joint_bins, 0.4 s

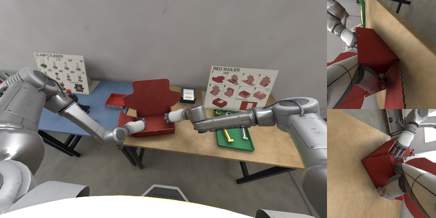R joints 64 42 -103 103 10 -18 11, 591 -8 24, 58 9 -81, -24 97 -7, 5, tips 19 51 132, 25 73 134, 7 72 134, -11 71 130. L joints 71 55 -136 115 -39 -61 71, 530 218 24, 73 31 -62, -33 94 8, 0, tips 17 -41 134, 26 -54 134, 6 -55 134, -11 -54 131. Torso joints 776. Base. Head 6 50. Camera 131 8 671, 64 7 -77, 11 -99 0

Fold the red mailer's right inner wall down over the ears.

86 127 166 125 70 120 117 0 131 132 126 128 128 128 128 128 128 128 128 128 128 128 128 128 128 129 128 0 128 128 128 128 128 128 128 128 128 128 128 128 128 128 128 128 128 128
